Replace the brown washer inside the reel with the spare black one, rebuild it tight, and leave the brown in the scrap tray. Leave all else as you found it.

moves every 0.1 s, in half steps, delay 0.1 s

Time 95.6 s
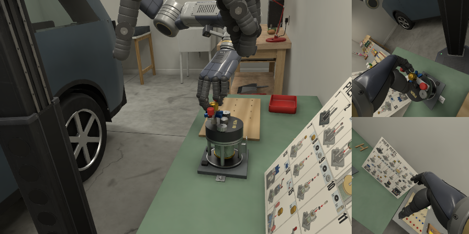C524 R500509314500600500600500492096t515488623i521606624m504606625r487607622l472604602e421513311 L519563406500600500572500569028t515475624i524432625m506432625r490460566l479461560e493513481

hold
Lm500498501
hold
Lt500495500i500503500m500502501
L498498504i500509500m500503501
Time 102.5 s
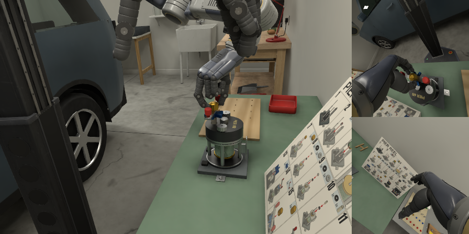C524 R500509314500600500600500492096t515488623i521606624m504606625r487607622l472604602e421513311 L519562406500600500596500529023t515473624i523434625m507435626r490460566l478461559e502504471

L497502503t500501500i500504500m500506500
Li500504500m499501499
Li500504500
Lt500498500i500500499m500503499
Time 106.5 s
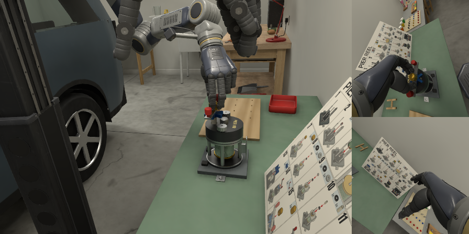C524 R500509314500600500600500492096t515488623i521606624m504606625r487607622l472604602e421513311 L519561406501600501496499600029t515475624i524432625m506432625r490460563l478460557e468528488

L499496499499610501500r500500502
L499498499499610501500r500500502
L497498500500610500500
L499498501500610500500
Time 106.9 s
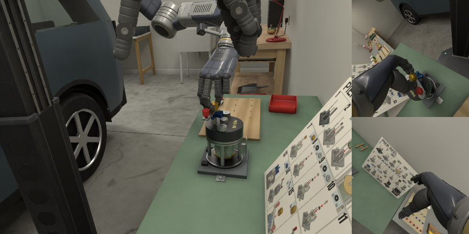C524 R500509314500600500600500492096t515488623i521606624m504606625r487607622l472604602e421513311 L519561406500600501570500571029t515475624i524432625m506432625r490460565l479461560e491515484

L497496503499586501500
L497496503499542501500
hold
L498500504
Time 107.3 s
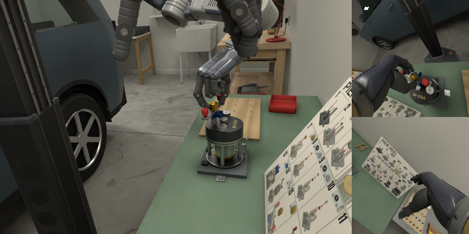C524 R500509313500600500600500492096t515488623i521606624m504606625r487607622l472604602e421513311 L519561406499600500596501529029t515475624i524432625m506432625r490460566l479461560e501505471

hold
hold
L499504501t500495500i500505500m500504500
L499506501
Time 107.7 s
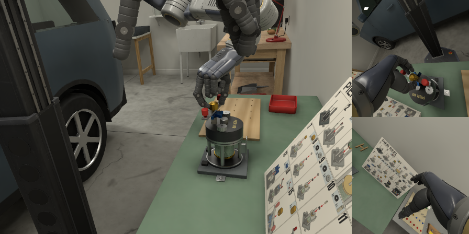C524 R500509314500600500600500492096t515488623i521606624m504606625r487607622l472604602e421513311 L519561406499600500596501529028t515475624i524432625m506432625r490460566l479461560e501505470

L497504503t500495500i500505500m500505500
Lt500500499i500505500m500505500
Lt500501500i500501500m500505500
L497500503m500505500
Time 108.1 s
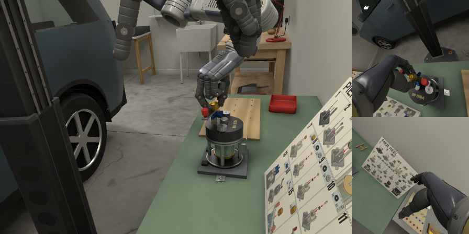C524 R500509314500600500600500492096t515488623i521606624m504606625r487607622l472604602e421513311 L519562406499600500596501529020t515472624i524438626m506438625r490460566l479461560e501505470

Lt501494499i499503499m500501499
L500500503499492499500t501488497i499506498m500502498r500499498l500500498
L500500503500454497500t501490498i499504499m500501499r500500497l501500497e484520542
L497500503501412499500t501490498i499505499m500503499
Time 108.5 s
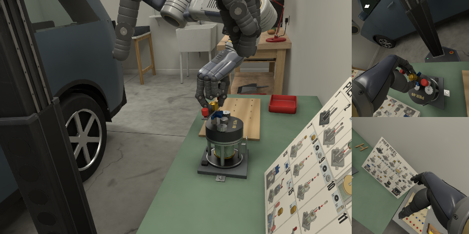C524 R500509314500600500600500492096t515488623i521606624m504606625r487607622l472604602e421513311 L519562406500600500594500535018t515471624i524438625m506438625r490460565l479461559e500506471

L497500503500394500500t501490497m500504498r500500497l501499497
L497500503499390501500t502489497i499506498m500505498r500500497
L497500503500388500500t502488497m500506498l500500498e407562552
L497500503500388500500t503487497i499507498r500500497l500500498
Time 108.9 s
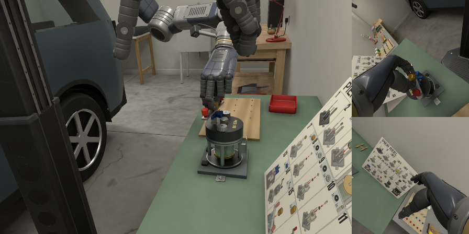C524 R500509314500600500600500492096t515488623i521606624m504606625r487607622l472604602e421513311 L519562406500600500541500591018t514470624i523438625m506438625r490460561l479460555e487518486

L497500503499390499500l500500498
L499500501499390499500m500507497r500499497l500499498
L497498500501390499500t503487496l500499498
L499498501503390500500
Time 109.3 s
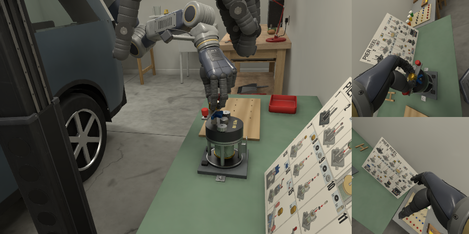C524 R500509314500600500600500492096t515488623i521606624m504606625r487607622l472604602e421513311 L519562406500600500460500592017t514471624i524439625m507438625r490459558l479460553e464530488

L499498501500396500500r499499499l500499499
L496500501501402499500e475508463
L496500501503404500500
L497500503503404500500r500499499l500499499
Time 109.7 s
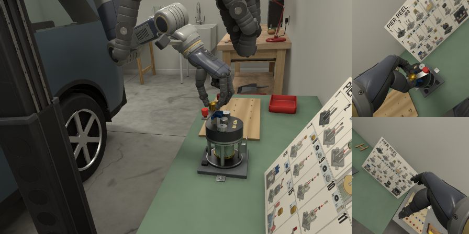C524 R500509314500600500600500492096t515488623i521606624m504606625r487607622l472604602e421513311 L519562406499600500407499538017t514470624i524439625m507438625r490459557l478459551e451535478

L497500503501400499500
L499500501501394499500
L497498500501410499500
L497496500501454499500
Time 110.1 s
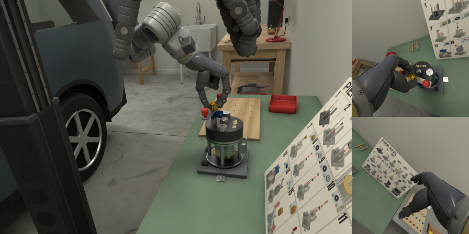C524 R500509314500600500600500492096t515488623i521606624m504606625r487607622l472604602e421513311 L519562406500600500406500465017t514471624i524439625m507438625r490458556l478458551e465532470

L499498501500488500500
hold
hold
L499496501500502500500t502492499i499504499m499504499
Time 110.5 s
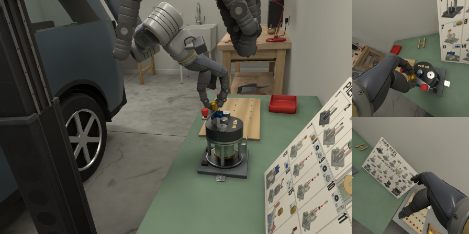C524 R500509314500600500600500492096t515488623i521606624m504606625r487607622l472604602e421513311 L519562406501600500411501454017t514471624i524439625m507438625r490458556l478458551e469530466

L499494501501512501500t500499500i500501500m500501500
L497494503501550501500t500501500i500499500m500499500
L497496503499588501500t500502500i500497500m501497500e442520561
L496498504499602501500t499503500i500496500m500496500
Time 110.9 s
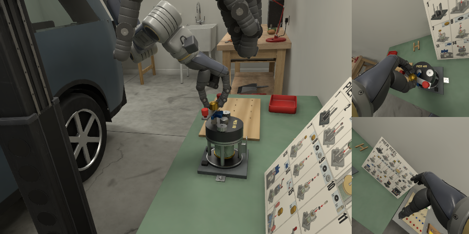C524 R500509313500600500600500492096t515488623i521606624m504606625r487607622l472604602e421513311 L519561406499600501402500478021t515473624i524437626m507437625r490458556l478458551e467532469

L496498504500602500500
L497498503499598499500t500501500
L500498500499596499500i500497500m500498500r500502503l501502502
L500500500499600499500r500502506l501503504e516494526
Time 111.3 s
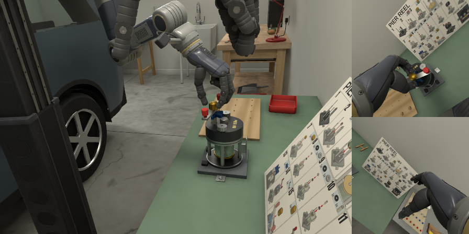C524 R500509314500600500600500492096t515488623i521606624m504606625r487607622l472604602e421513311 L518561406499600500414499550026t514475625i524434626m507433625r490458556l478458551e452535477

L500500503499606499500l500501504
L498502504500608500500l500501503
L497500506500610500500r500500502l500499504
L497500506501612501500r500500502
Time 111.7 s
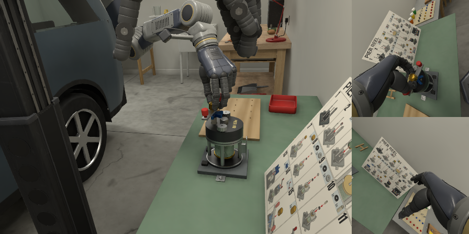C524 R500509314500600500600500492096t515488623i521606624m504606625r487607622l472604602e421513311 L519561406501600501475500597028t514474624i524432626m507432625r490460562l478460555e461532485

L497498503501612501500r500500502l500500502
L499498501500610503500r500500502l500500501
L497498500499610501500r500500502l500501501
L497498500499610501500r500500502
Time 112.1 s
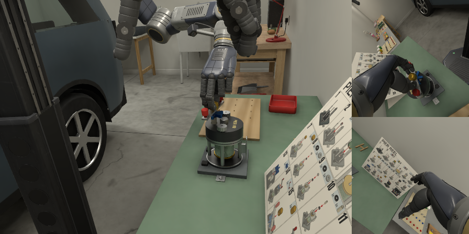C524 R500509314500600500600500492096t515488623i521606624m504606625r487607622l472604602e421513311 L519561406500600501554499584028t514474624i524432626m507432625r490460564l478460558e485519486

L499498501500610500500
L499496501500586500500l501500501
L496496501500542500500e524470467
hold
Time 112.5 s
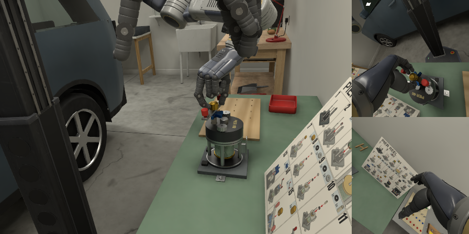C524 R500509313500600500600500492096t515488623i521606624m504606625r487607622l472604602e421513311 L519561406500600500595500530028t514474624i524432626m507432625r490460566l478461559e500506471

hold
hold
L500500503
Lt501495500i500506500m500505500
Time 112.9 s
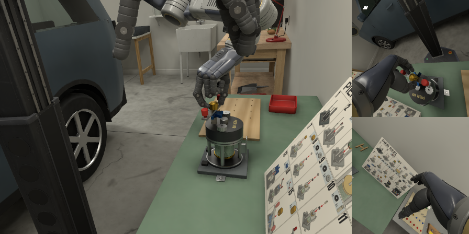C524 R500509314500600500600500492096t515488623i521606624m504606625r487607622l472604602e421513311 L519561406500600500596500529028t514474624i524432626m507432625r490460566l479460560e501505471

L499502501
L499506501t500495500i500507500m500505500
L497504503t500501500i500507500m500506500
Lt500501500i500502499m500503500
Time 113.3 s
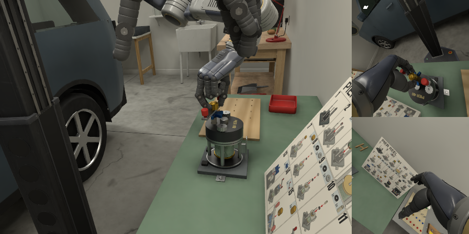C524 R500509314500600500600500492096t515488623i521606624m504606625r487607622l472604602e421513311 L519562406500600501596500529019t515471625i524437626m507437626r490460566l479460560e501505470

Lt501493498i499504498m500502499l500500499
Lt502486497i499505498m499503498r500500497l500500497
Lt502484496i499507498m499504498
L498500504500492500500t502489497i499506498m500504498r500500497
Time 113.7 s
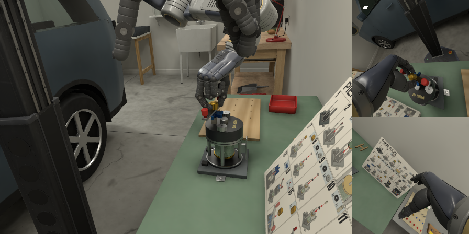C524 R500509314500600500600500492096t515488623i521606624m504606625r487607622l472604602e421513311 L519562406500600500596500529017t515470624i524438626m506438625r490460564l479460558e501505470

L497500503500454500500m500504498r500500497l501499498
L497500503499414499500l501499498
L496500504499394499500t502488497i498507498r500500497l501499498
L497498503500390500500t502487496i498508498m500505498r500500497l500500498e419562565
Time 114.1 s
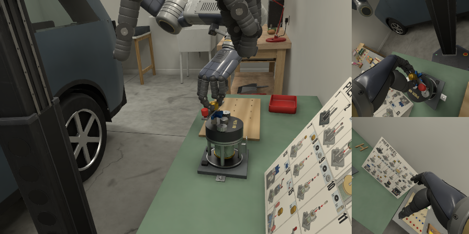C524 R500509314500600500600500492096t515488623i521606624m504606625r487607622l472604602e421513311 L519562406500600500574499567017t514470624i524438625m506438625r490460561l479459555e496511478

L497500503500388500500t503485496m500506498l500500498
L497500503500388500500r500499497l500500498
L496500501500390500500i499509497l500499498
L497500500500390500500
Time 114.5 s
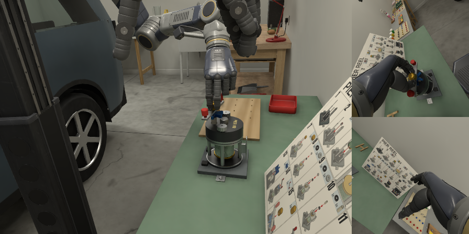C524 R500509314500600500600500492096t515488623i521606624m504606625r487607622l472604602e421513311 L519562406500600500500500600017t514469624i524438626m506438625r490460558l479459553e475525488

L497500500500390500500
L497498500501390499500r500499499l500500499
L497498500501396499500
L497500500501402499500e472508460
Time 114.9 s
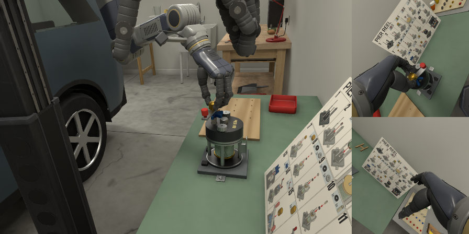C524 R500509314500600500600500492096t515488623i521606624m504606625r487607622l472604602e421513311 L519562406499600500427499568017t514470624i524438625m507438625r490459557l478459551e453534481

L496500501501404499500t504485496i498508498r499498499
L496500501501404499500
L499500501501402499500
L500500500503396500500
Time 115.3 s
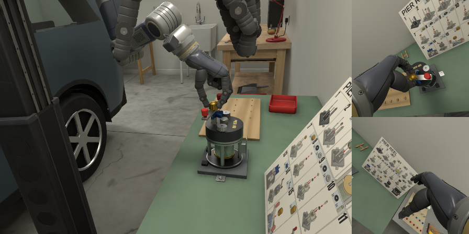C524 R500509314500600500600500492096t515488623i521606624m504606625r487607622l472604602e421513311 L519562406500600499400500502017t514470624i524438626m507438625r490457556l478459551e454535475

L500498500503410500500
L499498499501452499500
hold
L499498501
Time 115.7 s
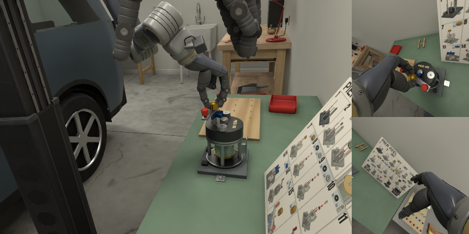C524 R500509314500600500600500492096t515488623i521606624m504606625r487607622l472604602e421513311 L519562406501600499412500453017t514470624i524439626m506438625r490457556l478459551e468531465

hold
Lt502492498i499504499m500503499
L499496501501504501500t500499500i500501500m500501500
L499494501501526501500t500501500i500499500m500499500
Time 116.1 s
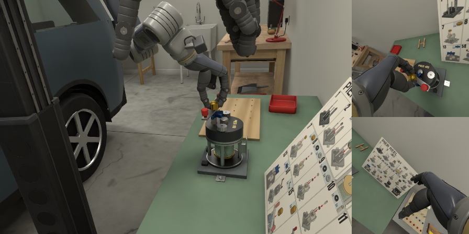C524 R500509314500600500600500492096t515488623i521606624m504606625r487607622l472604602e421513311 L519562406500600500411500454018t514471625i524438626m506438625r490457556l478459551e468531465

L499496501500566500500t500502500i500498500m500497500
L497498503500594500500t500503500i500496500m500496500
L496500504500600500500t500504500i500494500m500495500r500501502l500501501
L496498504500598500500t500503500r500502504l500501504
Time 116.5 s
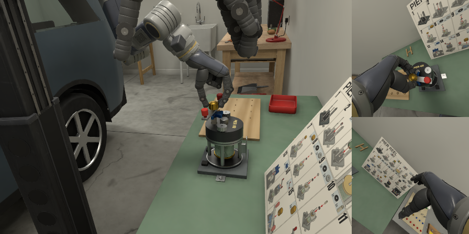C524 R500509314500600500600500492096t515488623i521606624m504606625r487607622l472604602e421513311 L519561406499600500400499504024t514474625i524435626m506435626r490457556l478459551e459534472

L499498501499596499500t501501500r501503505l500501503e459506521
L500500500499596499500t501499500r500501506l501501505
L500500503500600500500l501500503
L500500503500606500500r500500504l500500503e566482540
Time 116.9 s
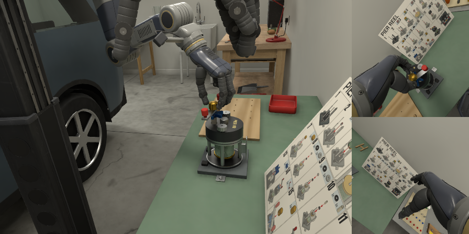C524 R500509314500600500600500492096t515488623i521606624m504606625r487607622l472604602e421513311 L519561406500600500428500569029t515475625i524431626m506432626r490460562l478460556e450535477

L498500504500610500500l500500502
L497500506500612500500r500500502
L496500504499612501500
L497500503500610503500r500500501l501500501
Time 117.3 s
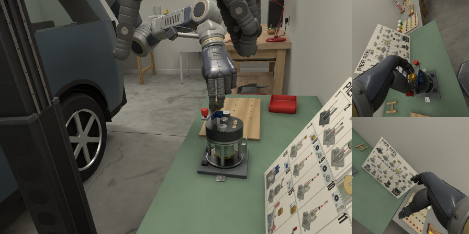C524 R500509314500600500600500492096t515488623i521606624m504606625r487607622l472604602e421513311 L519561406501600500501500600028t515475625i524431626m506432626r490459565l478460558e468529486

L497498500501610501500
L497498500500612500500e604426454
L497498500500612500500l500501501
L499496501500606500500
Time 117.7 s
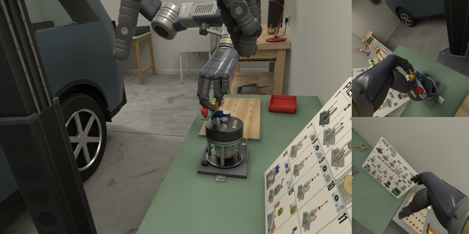C524 R500509314500600500600500492096t515488623i521606624m504606625r487607622l472604602e421513311 L519561406500600500575499566028t515475625i524431626m506432625r490460566l479460559e491515481

L497496503499572501500
L497498503499528501500
L496500504500506500500
hold
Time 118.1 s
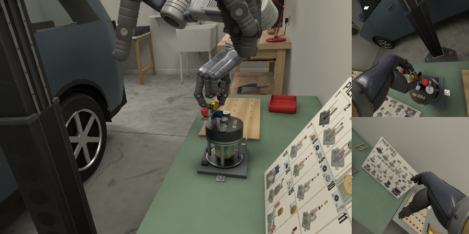C524 R500509313500600500600500492096t515488623i521606624m504606625r487607622l472604602e421513311 L519561406500600500596500529028t515475625i524431626m506432625r490460566l479461560e500506470

Lt500496500i500505500m500503500
L500502503t500494500i500508500m500505500
L499504501t500494500m500505500e504494502
L499502501t500494500i500508499m500506500
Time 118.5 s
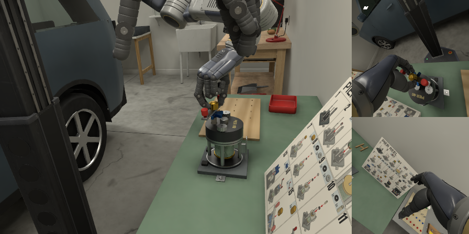C524 R500509314500600500600500492096t515488623i521606624m504606625r487607622l472604602e421513311 L519562406500600500596500529020t515471625i524436626m506435626r490460566l479461560e500506470

Lt500499499i500502499m500506500
Lt500494498i499506498m500502499
Lt501489496i498508497m500504497r500500498l500499498
Lt502483495i498510497m499505496r500500497l501500497
L499500501500496500500m499506497l501499497
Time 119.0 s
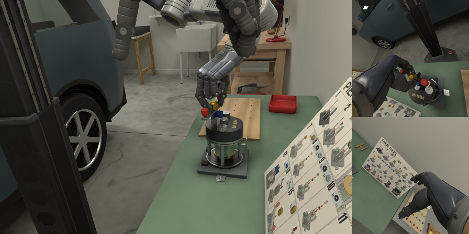C524 R500509314500600500600500492096t515488623i521606624m504606625r487607622l472604602e421513311 L519562406500600500596500529018t515470625i524438626m507438626r490460566l478461559e501506470

L499498501500462500500r500500497l501499497
L497498503499418499500m500506498r500500497
L497500503499396499500l500500498
L497500503500390500500r500500497l500500498e420562564
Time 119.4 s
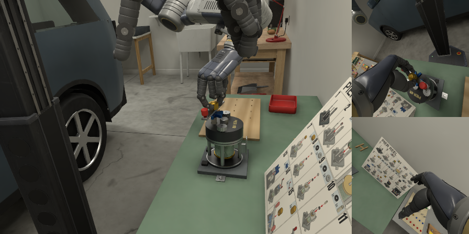C524 R500509314500600500600500492096t515488623i521606624m504606625r487607622l472604602e421513311 L519562406500600500583500556016t515469624i524438626m506438625r490460562l479460555e496511477

L497500503500390500500
L497500503500390500500i498510497r500499497l500499498
L499500501500390500500
L499500501500390500500
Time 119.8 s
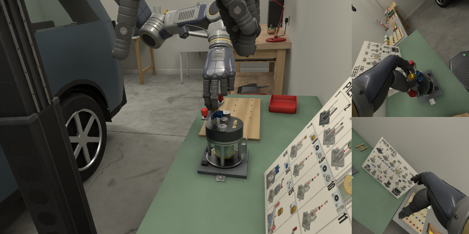C524 R500509314500600500600500492096t515488623i521606624m504606625r487607622l472604602e421513311 L519562406500600500515500599016t514469624i524438626m506438625r490459559l479460553e476525488

L499498501500390500500r499499498l500499498
L499498501500390500500
L499498501501394499500
L499498501501400499500e471508462
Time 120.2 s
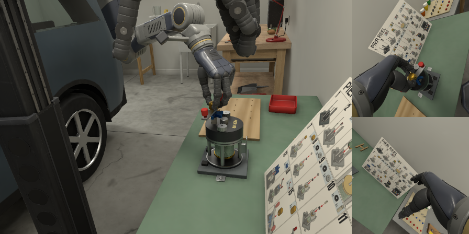C524 R500509314500600500600500492096t515488623i521606624m504606625r487607622l472604602e421513311 L519562406499600499437500578016t514469624i524438626m506438625r490458556l478458551e453535481

L499500501503404500500
L498500504501404501500
L500500503503402500500
L500500503503396500500
